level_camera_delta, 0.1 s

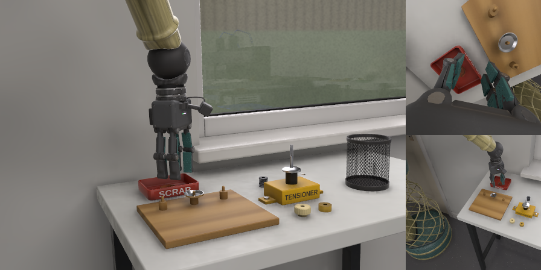R -67 222 846, 1 100 0, -42 0 -91, 49. Base. Camera 1222, -1 18 98, 100 4 0

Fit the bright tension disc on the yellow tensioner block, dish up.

R518499464499453500500
